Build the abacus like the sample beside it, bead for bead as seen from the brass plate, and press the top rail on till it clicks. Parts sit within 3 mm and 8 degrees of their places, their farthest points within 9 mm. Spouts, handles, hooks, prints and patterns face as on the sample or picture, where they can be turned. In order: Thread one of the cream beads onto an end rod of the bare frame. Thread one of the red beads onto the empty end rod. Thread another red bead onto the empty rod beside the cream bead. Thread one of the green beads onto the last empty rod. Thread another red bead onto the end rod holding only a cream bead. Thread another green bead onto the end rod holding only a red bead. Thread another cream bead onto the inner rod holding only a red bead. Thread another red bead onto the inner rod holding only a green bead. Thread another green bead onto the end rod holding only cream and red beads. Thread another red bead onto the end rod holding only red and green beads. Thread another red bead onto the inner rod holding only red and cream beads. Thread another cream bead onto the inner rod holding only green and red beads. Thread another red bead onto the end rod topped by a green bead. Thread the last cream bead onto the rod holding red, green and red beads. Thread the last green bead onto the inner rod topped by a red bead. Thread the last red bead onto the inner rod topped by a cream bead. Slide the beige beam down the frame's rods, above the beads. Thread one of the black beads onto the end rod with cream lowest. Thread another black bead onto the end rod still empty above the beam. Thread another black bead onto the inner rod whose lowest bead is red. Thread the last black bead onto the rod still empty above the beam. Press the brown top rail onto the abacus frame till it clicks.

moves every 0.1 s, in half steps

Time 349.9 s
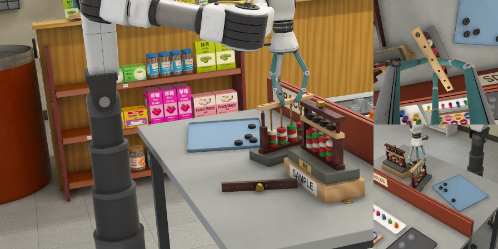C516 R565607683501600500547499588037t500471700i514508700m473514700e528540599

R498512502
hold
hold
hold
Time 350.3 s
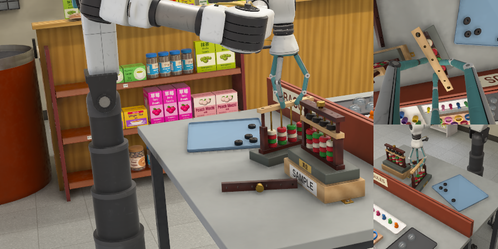C516 R565609683501600500547499588037t500471700i514508700m473514700e528541599

hold
R496504501
R496512501
R496526501
R498534502
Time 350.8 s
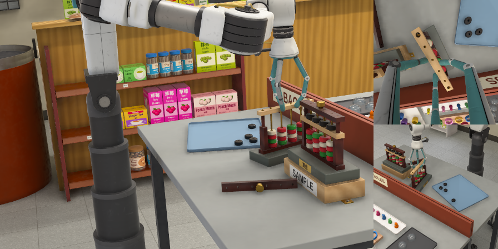C516 R565611683501600500547499588038t500471700i514508700m473514700e528541599

R498538502
R498536500
R496532501
R498526500
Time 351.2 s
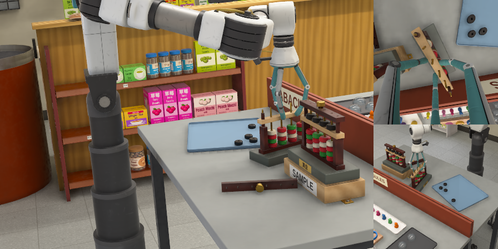C516 R565618683501600500547499588038t500471700i514508700m473514700e527545599

R498516500
hold
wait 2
R498500502i496497499m502501500
Ri498499500m501500500
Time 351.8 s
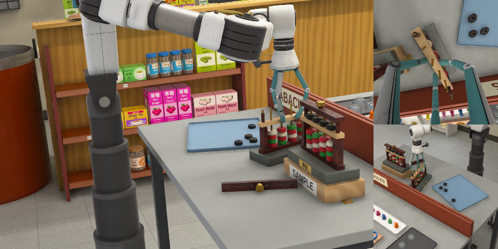C516 R565619683501600500547499588038t500471700i514509700m473514700e527546599

R498502502t500499500i501500500m499500500
Rt500498500i501501500m499501500
R496494501t500498500i501501500m498502500
R496482501
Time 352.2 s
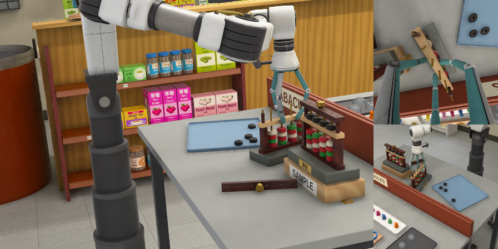C516 R565620683501600500547499588041t500469700i516509700m472514700e527546600

R496454501t500501500
R496426503t500502500i501501500m501500500
R493408509t500503500i504502500m502499500e512452500
R489404520i508504500m504498500e516452509
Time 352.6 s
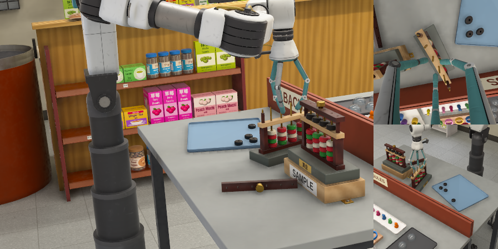C516 R565610683501600501547499588041t500471700i517511700m472515700e528542599

R474424547
R456452575
R442494599500502502500
R436526609
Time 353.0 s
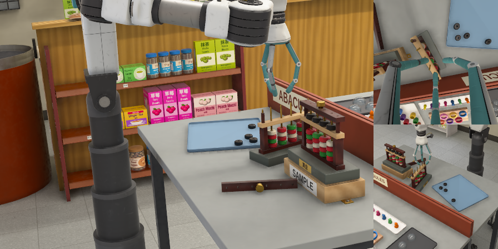C516 R560601693501600501547499588043t500472700i524514700m475513700e532538606

R438558608
R440578602500502500500
R445592593
R448602586500504500500
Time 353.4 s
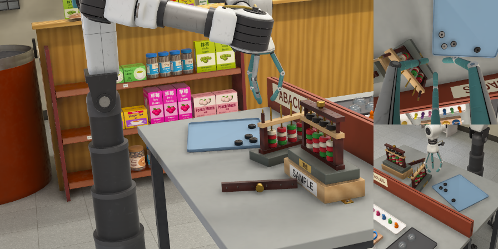C516 R550613711500600500548500588043t500472700i524514700m475513700e534546621

R451608582e492558568
R456612575
R460608564500502498500
R466596552
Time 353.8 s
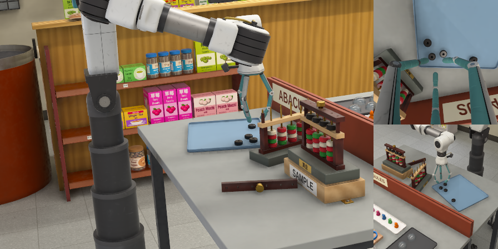C516 R543631723500600500549500587043t500472700i524514700m475513700e532556633

R476576539
R484554527
R490530514
hold
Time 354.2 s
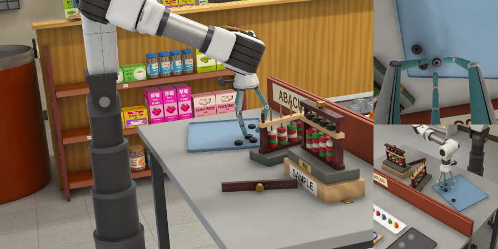C516 R540642729500600499550500587043t500472700i524514700m475513700e530562638

hold
hold
R498514502t500504500i496498500m504499500
R498526502t500506500i494497500m506498500
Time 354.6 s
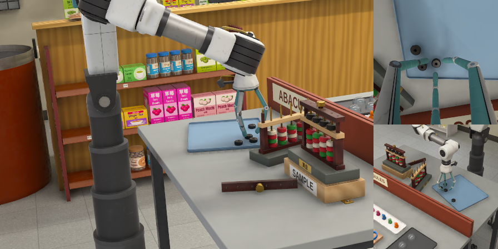C516 R540643729501600500550500587041t500473700i523514700m476513700e530562638

R496526503t500506500i494497500m506497500
Rt500506500i494496500m505497500
R498504502500500500500t500506500i494496500m505497500
Rt500506500i494496500m505497500
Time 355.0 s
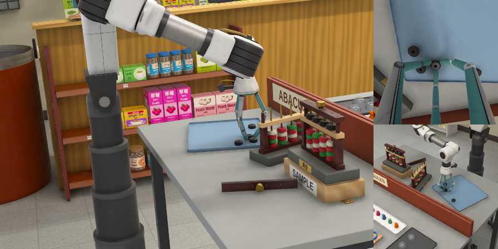C516 R540646729500600500550500587025t500481700i516509700m483510700e529564639

R498498500t500503499i495497498m504498498
R498492500t500507497i489494495m510494496
R502470498t500512495i482490492m517490493
R505442495t500514495i481490492m519489493
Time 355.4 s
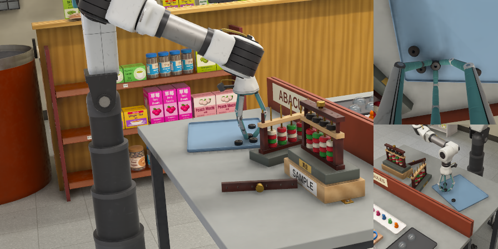C516 R540645729500600500550500587022t500483699i515508700m484509700e529563639

R517414483m519490493e521454478
R527396471e525442467
R542386458i482489493
R548388449
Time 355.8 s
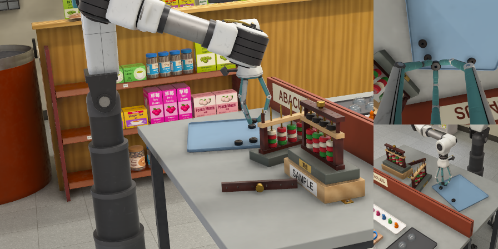C516 R543632726501600500550500587022t500484699i514509699m484509700e533555634

R559394441
R566400434
R571410427
R576420422
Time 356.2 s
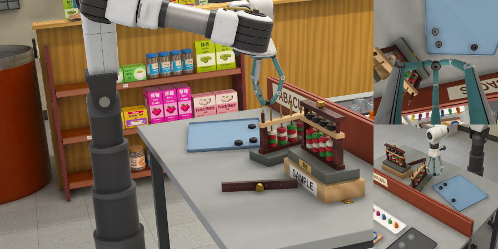C516 R555613714500600500550500587022t500484699i514509699m484509700e535545624

R581436417
R585450414
R581470417e493470448
R572486425i481490493m520491493
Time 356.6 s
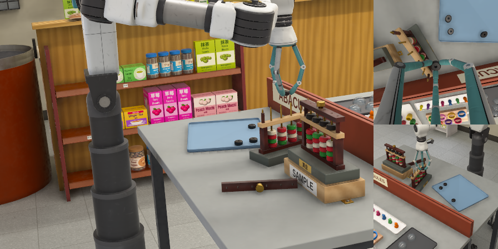C516 R569604699500600500550500587022t500484699i514509699m484509700e534539615

R555498444
R538504461
R521502480
hold
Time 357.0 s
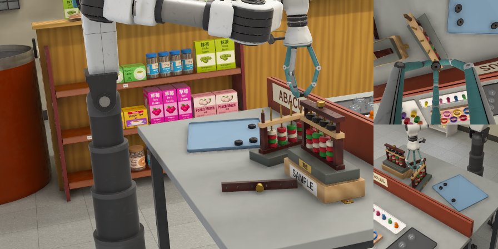C516 R577604691500600500550500587022t500484699i515509700m484510700e533538611

hold
hold
R494504501
R494508501
R494516501500502500500
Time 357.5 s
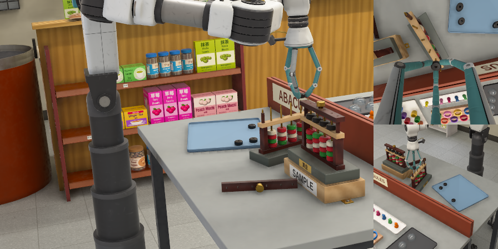C516 R577605691500600500550500587022t500484699i515509700m484510700e533538610

R496520501
R496534501
R496544503
R496548503t500511497i480491493m520490492
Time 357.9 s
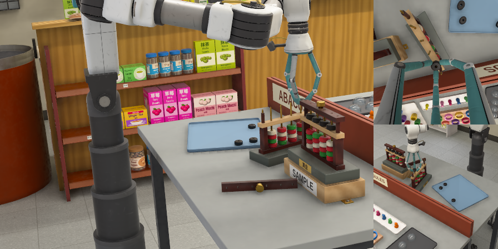C516 R577611691500600500550500586022t500484698i515509700m484510700e532541610

R498542502
R498528500
hold
hold
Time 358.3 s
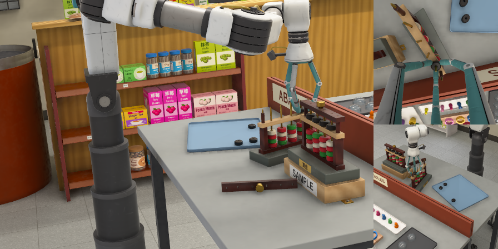C516 R577616691500600500550500586022t500484699i515509700m484510699e532544611

hold
hold
R498500502t500506499i490495497m510495497
Rt500501500i500500501m500500501
R496502503t500499500i501500500m499500500
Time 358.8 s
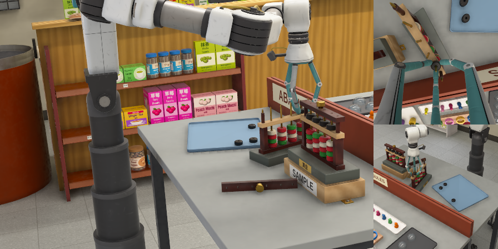C516 R577617691500600500550500586023t500483699i516509700m483510700e532544611

R496500501t500498499i501501499m499501499
R496494501t500498499i501501499m499501499
R498482500t500498500i502501500m498501500
R498458502t500492501i508504500m493504500
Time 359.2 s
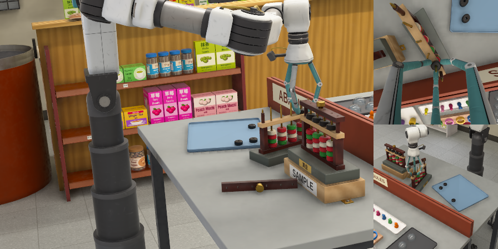C516 R577617691500600500550500586027t500481698i517510700m482511699e532544611

R496432503t500492501i507504500m494503500
R489418508e510460500
R478418516t500498500
R455438536
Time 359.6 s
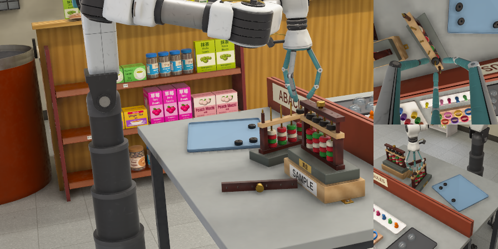C516 R576605691500600500550500586043t500473699i524514700m476514699e533538610

R434462554
R418500567
R413534570
R416566565
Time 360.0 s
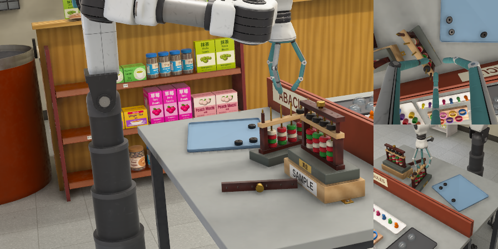C516 R566602699500600500550500586043t500472699i524514700m476514699e534539615

R423584560
R430596555
R436602552e489556532
R441608547e487556531
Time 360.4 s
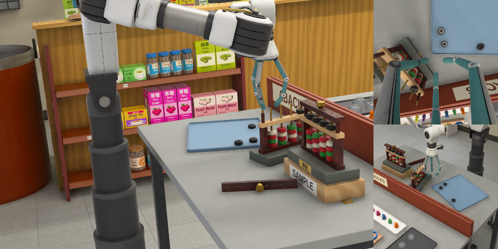C516 R553618710500600500550500586043t500472699i524514700m476514699e533548621

R446610542
R453604534
R460590529
R471568521
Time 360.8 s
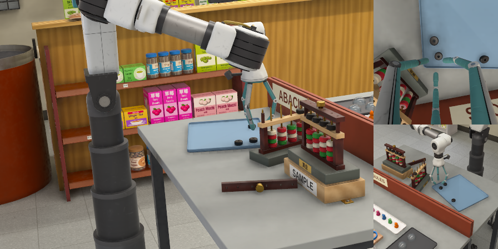C516 R545636717500600499551501586043t500472699i524514700m476514699e531557627

R478548516
R487528508
hold
hold
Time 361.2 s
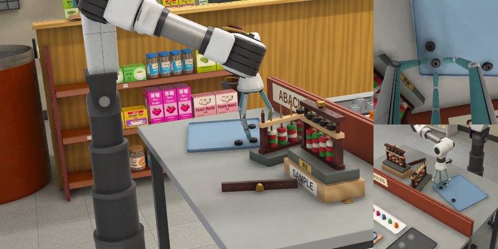C516 R543642719500600500551500586043t500472699i524514700m476514699e529561629

hold
hold
R500512502t500505500i495497500m504497500
R500526502
R500528502t500505500i495497500m504498500
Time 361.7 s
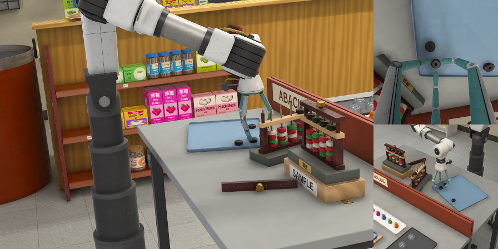C516 R543644719500600500550500586035t500477699i520512700m479512699e529562629

Rt500504500i495497500m504498500
Rt500504500i495497500m504498500
Rt500504500i495497500m504498500
R498496500t500505500i495497499m504498500
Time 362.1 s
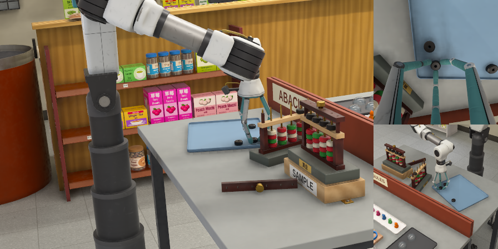C516 R543646719500600500550500586026t500481699i516510700m483510699e528563629

R498488500t500499500i499499499m501500500
R500466498t500504498i492495497m506496498
R499438494t500510496i486491494m513492495
R503406481t500515495i481489493m517490493e520450472
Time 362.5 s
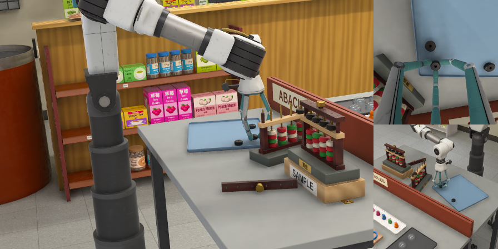C516 R543642718500600500550500586023t500482699i515509699m484509699e529561628

R504384467i482489493e519442460
R512374451t500513496e517436446
R514374439e511436437
R517382424i483488493e505434426
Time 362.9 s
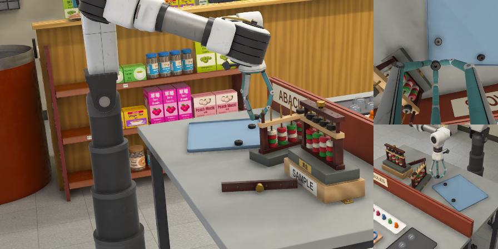C516 R545623711501600500551499586022t500482699i514509699m485509699e532551620

R519390411
R523408397
R525426386
R527452384
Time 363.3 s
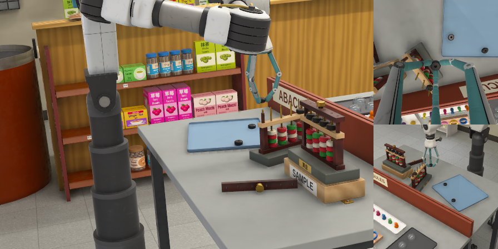C516 R549607695501600500550499586022t500482699i514509699m485509699e530542605

R524474390
R520492413
R512502439
R507504468
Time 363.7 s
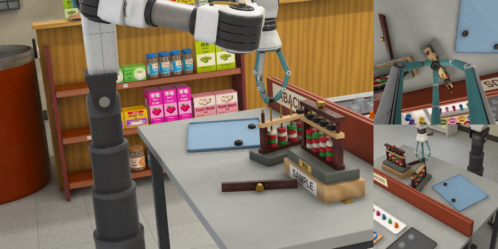C516 R552604679500600500550500586022t500482699i514509699m485509699e524539592

hold
hold
hold
hold
